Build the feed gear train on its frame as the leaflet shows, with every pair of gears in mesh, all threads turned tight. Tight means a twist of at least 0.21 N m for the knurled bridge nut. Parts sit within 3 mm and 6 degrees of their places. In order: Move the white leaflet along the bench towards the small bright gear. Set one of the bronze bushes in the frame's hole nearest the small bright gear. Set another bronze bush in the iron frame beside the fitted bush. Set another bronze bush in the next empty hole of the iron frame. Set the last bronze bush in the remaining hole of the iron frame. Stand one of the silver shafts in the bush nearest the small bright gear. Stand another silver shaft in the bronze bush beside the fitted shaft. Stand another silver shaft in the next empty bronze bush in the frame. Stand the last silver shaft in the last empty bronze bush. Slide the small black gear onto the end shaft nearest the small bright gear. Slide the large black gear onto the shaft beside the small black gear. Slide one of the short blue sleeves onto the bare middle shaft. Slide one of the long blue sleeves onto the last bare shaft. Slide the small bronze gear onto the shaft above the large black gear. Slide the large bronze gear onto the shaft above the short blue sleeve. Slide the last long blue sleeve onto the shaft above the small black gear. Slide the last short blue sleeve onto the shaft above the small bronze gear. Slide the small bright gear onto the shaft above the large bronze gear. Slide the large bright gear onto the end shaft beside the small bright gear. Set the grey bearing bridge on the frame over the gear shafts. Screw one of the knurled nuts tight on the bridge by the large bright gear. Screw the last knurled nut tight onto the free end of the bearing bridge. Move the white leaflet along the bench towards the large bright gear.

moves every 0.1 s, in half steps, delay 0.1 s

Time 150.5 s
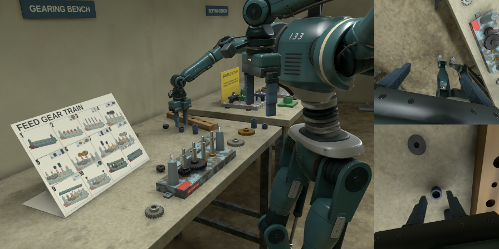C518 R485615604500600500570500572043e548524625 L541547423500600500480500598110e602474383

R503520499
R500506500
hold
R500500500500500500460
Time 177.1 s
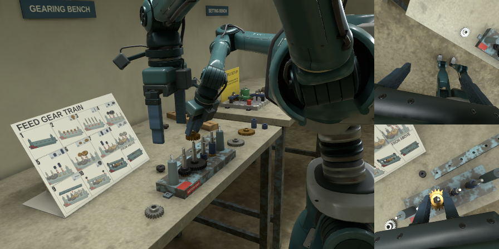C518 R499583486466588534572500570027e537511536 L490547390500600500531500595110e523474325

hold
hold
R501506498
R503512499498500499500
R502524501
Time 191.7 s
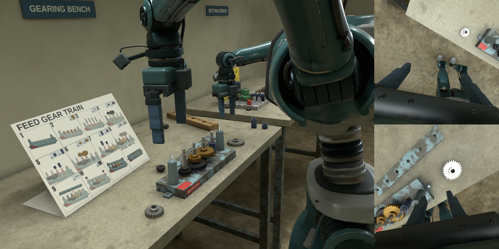C518 R539586547499600500583500555043e612522560 L490547390500600500531500595110e523475325

R555512589501514498500
R556512591500514500500
R556514591500514500500
R557514590500514500500e541512480
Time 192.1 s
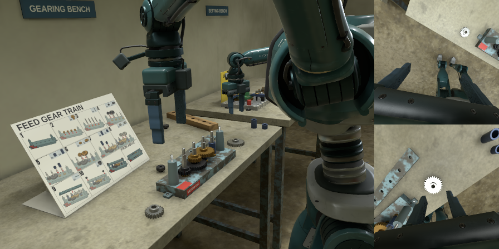C518 R549588564500600500588500547043e624524556 L490547390500600500531500595110e523475325

R555512589500514500500e533516483
R555512589502514501500
R557514590503514499500
R557514590501514498500
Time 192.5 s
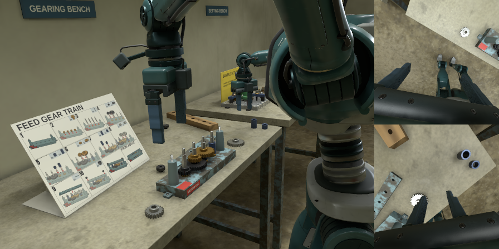C518 R562591584500600500593500538043e630526553 L490547390500600500531500595110e523474325

R555514589500514500500
R552520586500514500500
R542536567503512499500
R526550543503508499500
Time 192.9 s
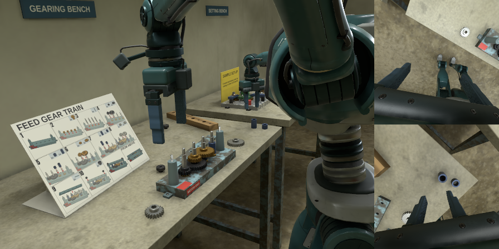C518 R573598602500600500596500528043e629525554 L490547390500600500531500595110e523474325

R513548522
R503536508500500500500
R500518500
R500506500
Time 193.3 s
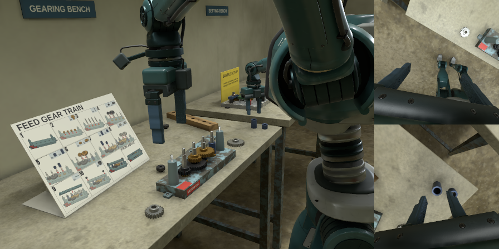C518 R574604604500600500596500527043e626525555 L490547390500600500531500595110e523474325

hold
hold
R502516501
R503532503
R503538503
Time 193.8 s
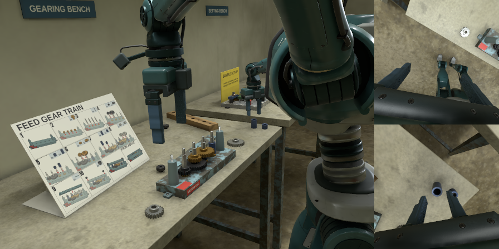C518 R574607605500600500596500527043e625525556 L490547390500600500531500595110e523474325

R501538503
R500532500
R500526500
R500516500
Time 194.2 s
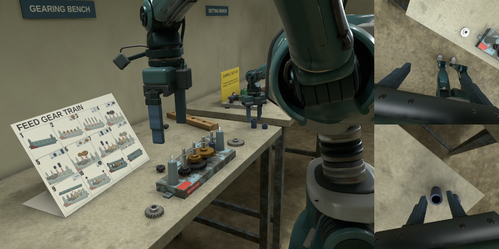C518 R574614605500600500596500527043e622525557 L490547390500600500531500595110e523474325

hold
hold
R500500500500500500460
R500500500500500500460
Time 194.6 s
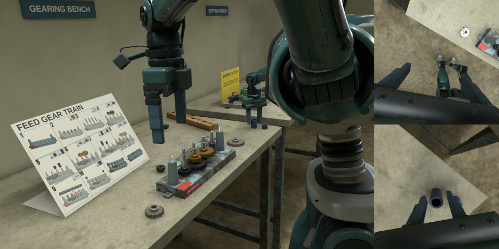C518 R574615605500600501596500527043e621525557 L490547390500600500531500595110e523474325

R500500500500500500462
hold
hold
hold
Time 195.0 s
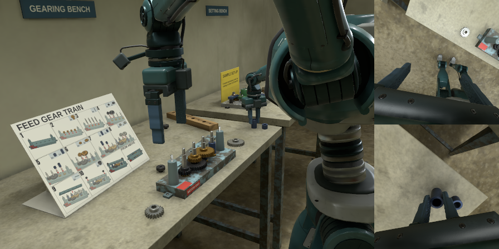C518 R574615605500600501596500527026e621525557 L490547390500600500531500595110e523474325

R500496500
R500480500
R499460497
R492442488
R483430474e532506485
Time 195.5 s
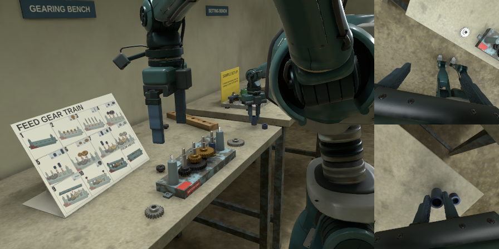C518 R574608604500600501596500527026e625524556 L490547390500600500531500595110e523474325

R465438447e527510487
R451454424
R444464413
R444468409
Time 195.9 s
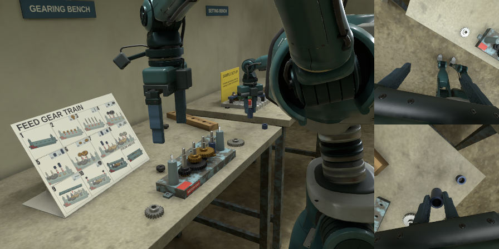C518 R565597589500600501596500527026e630525553 L490547390500600500531500595110e523474325

R443470410
R443470412
R443468410
R443468410
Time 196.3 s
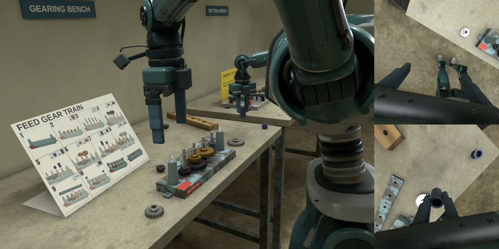C518 R553590570500600501596500527026e626524555 L490547390500600500531500595110e523474325

R443468410
R441468410
R443468412
R444468413
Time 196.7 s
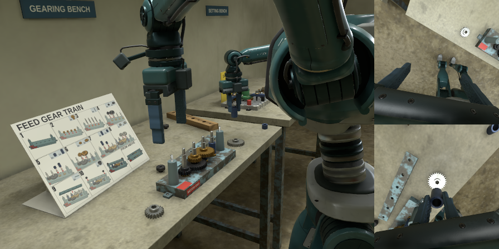C518 R541583551500600500596500527026e616522559 L490547390500600500531500595110e523474325

R443468410
R443470410e417476514 Le499500502
R443468412e406470508
R442466414e404470502
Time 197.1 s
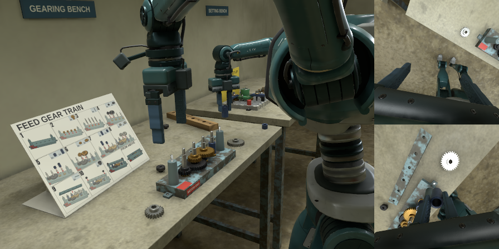C518 R527576529500600500596500527026e598518562 L490547390500600500531500595110e523474325

R443470410e399470494
R444470413
R444468413
R443468412499500502500
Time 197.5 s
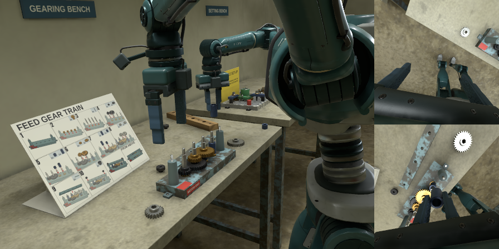C518 R515569509501600500596500527026e576512559 L490547390500600500531500595110e523474325

R443468412
R441468412e403468452
R441468412
R443468412
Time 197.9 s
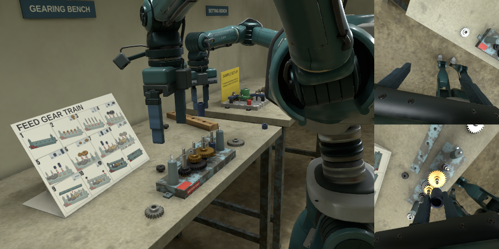C518 R504563492500600500596500527026e555505549 L490547390500600500531500595110e523474325

R443470412
R446480414
R458522433
R472564456e458522464
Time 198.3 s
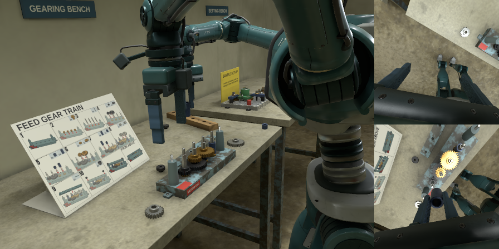C518 R493563473500600500596500527026e539504536 L490547390500600500531500595110e523474325

R486584481
R496580494
R502562501
R502540501
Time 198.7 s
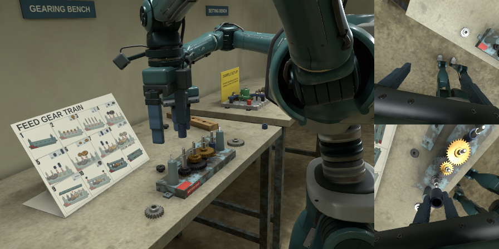C518 R492578472500600499596500527026e535511533 L490547390500600500531500595110e523474325

R501520503
R500506500
hold
hold
R499510502
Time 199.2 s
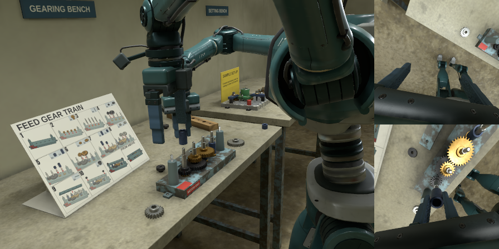C518 R492580472500600499596500527026e535512533 L490547390500600500531500595110e523474325

R499522502
R499532502
R500534500
R500528500
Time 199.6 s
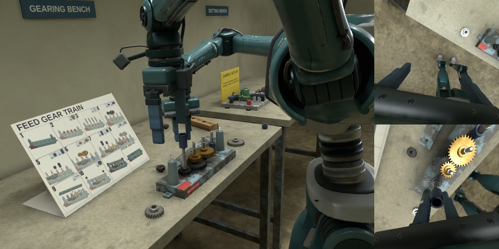C518 R492585472500600499596500527026e534515533 L490547390500600500531500595110e523474325

R500520500
R500516500
R500512500
R500506500
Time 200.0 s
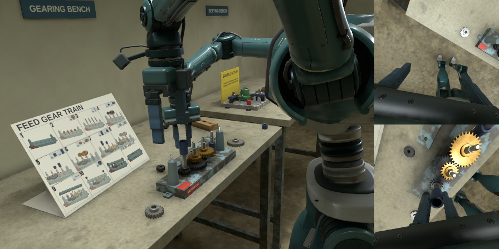C518 R492590472500600499596500527026e534517533 L490547390500600500531500595110e523474325

hold
hold
hold
R500522500
R500544500
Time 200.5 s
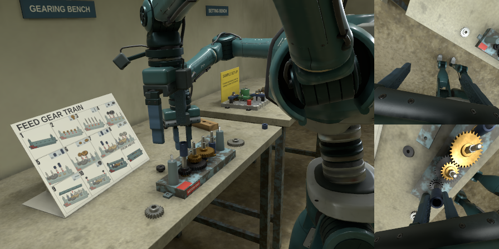C518 R492592472500600499596500527026e534518533 L490547390500600500531500595110e523474325

R500548500
R500538500
R500522500
R500508500500500500513
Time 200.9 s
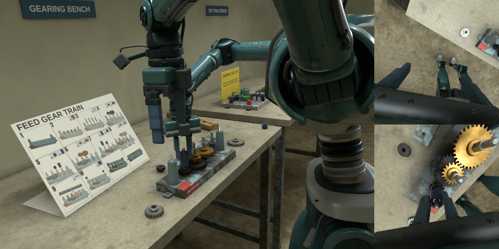C518 R492600472500600499596500527026e533523532 L490547390500600500531500595110e523474325

hold
hold
hold
R500498500
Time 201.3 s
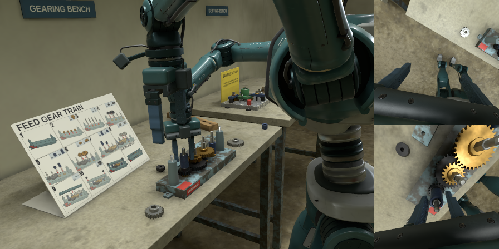C518 R492600472500600499596500527039e533523532 L490547390500600500531500595110e523474325

R500482500
R500462500
R500444500e505462504
R500432500
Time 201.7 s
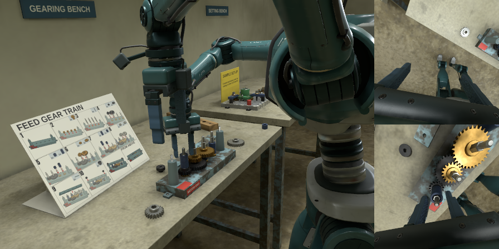C518 R492593472500600499596500527039e534519533 L490547390500600500531500595110e523474325

R503414503
R512406513500500500504
R533434541
R552472568
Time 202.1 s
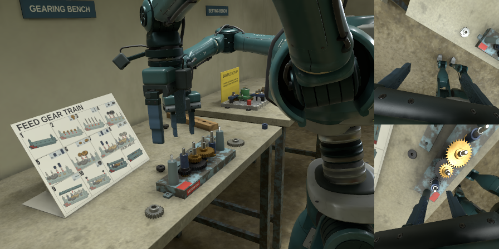C518 R495576476499600499596501527043e539510537 L490547390500600500531500595110e523475325

R564500586
R566514587
R567518585e594512561
R567520585e598508552
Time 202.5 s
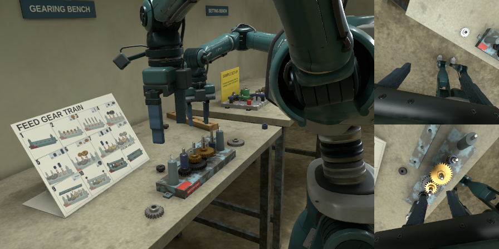C518 R508578495499600499596501527043e558512552 L490547390500600500531500595110e523475325

R566518587
R567518585
R565518584
R565518584
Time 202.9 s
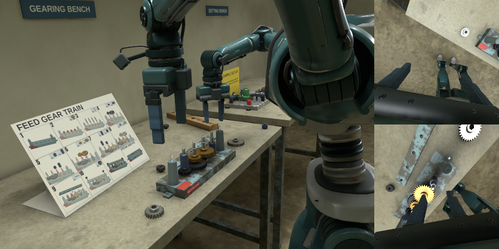C518 R522582514499600499596501527043e582516561 L490547390500600500531500595110e523474325

R567518585
R566518587
R566518587
R564518586
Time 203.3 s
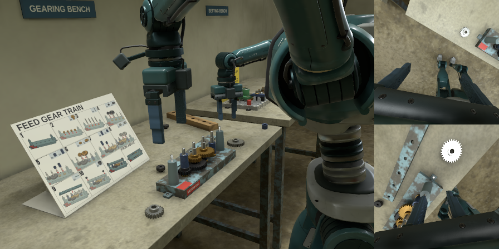C518 R536586533499600499596501527043e607521561 L490547390500600500531500595110e523474325

R564518586
R564518586
R565518584e575518468
R565518584e567518469
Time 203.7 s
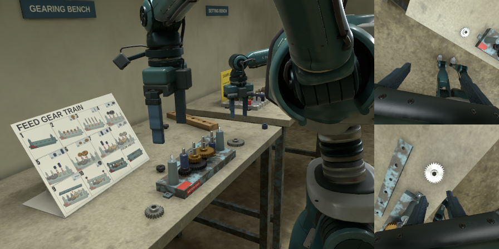C518 R550589551500600500596501527043e626525555 L490547390500600500531500595110e523474325

R564518586e558514469
R564518586e545510473
R566518587e536512476
R564518586
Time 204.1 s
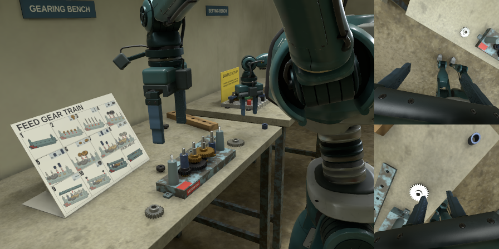C518 R565593570500600500596500527043e637528549 L490547390500600500531500595110e523474325

R564518586
R566518587
R564520586e509504493
R562524583e500504500
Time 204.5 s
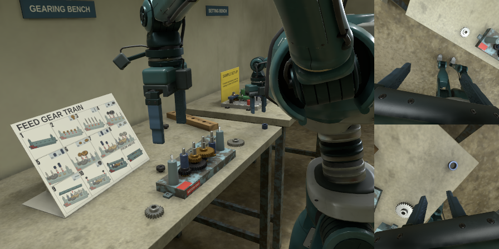C518 R580598592499600500596501527043e640528547 L490547390500600500531500595110e523474325

R547538564e491506505
R532552543
R515550521
R506538507
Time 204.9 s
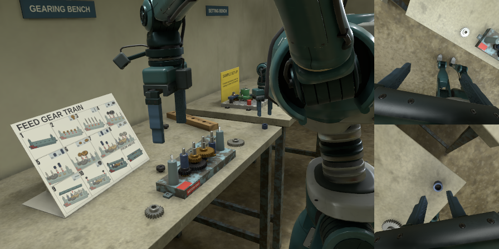C518 R586607600500600500596500527043e637529548 L490547390500600500531500595110e523474325

R500520500
hold
hold
hold
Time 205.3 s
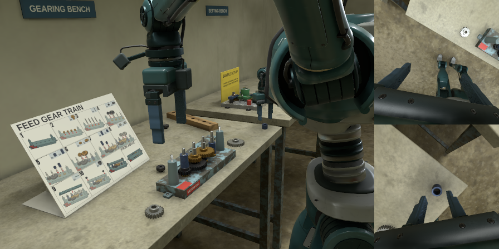C518 R586609600500600501596500527043e637528549 L490547390500600500531500595110e523474325

R501518503
R503536503
R503540503
R502532501
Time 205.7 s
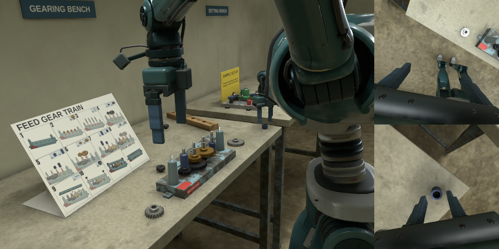C518 R587615600500600501596500527043e634528550 L490547390500600500531500595110e523474325

R500518500
R500506500
hold
R500500500500500500460
R500500500500500500460
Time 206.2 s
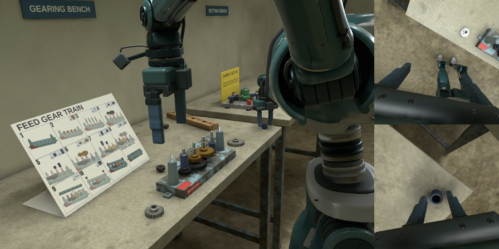C518 R587618600500600501596500527043e633528551 L490547390500600500531500595110e523474325

R500500500500500500460
R500500500500500500467
hold
hold
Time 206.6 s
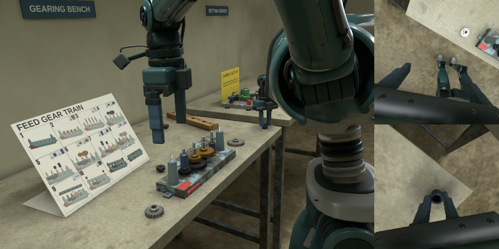C518 R587618600500600501596500527026e633528551 L490547390500600500531500595110e523474325

R500496500
R500478500
R497458497
R485442479
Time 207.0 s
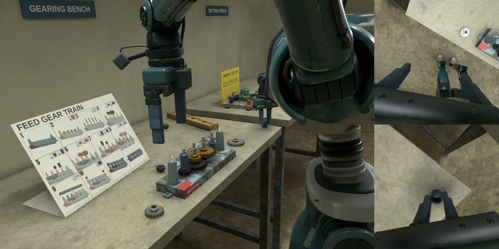C518 R587613600500600501596500527026e635528550 L490547390500600500531500595110e523474325

R468436457
R452446438
R440462424e506502496
R434470417e500504500
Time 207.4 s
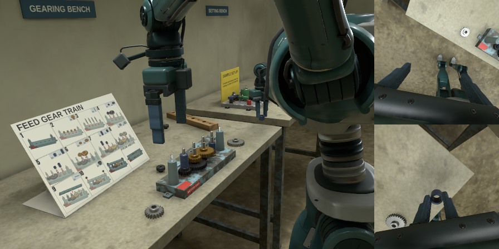C518 R577602587500600501596500527026e639527548 L490547390500600500531500595110e523474325

R435472416e491500507
R437472416e482496512
R437472416e474496517
R434470417e466496521
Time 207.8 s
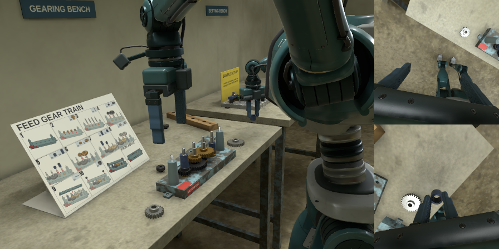C518 R563596569500600501596500527026e636527550 L490547390500600500531500595110e523474325

R437472416e455494525
R437472416e450490527
R435472416e439490529
R434470417
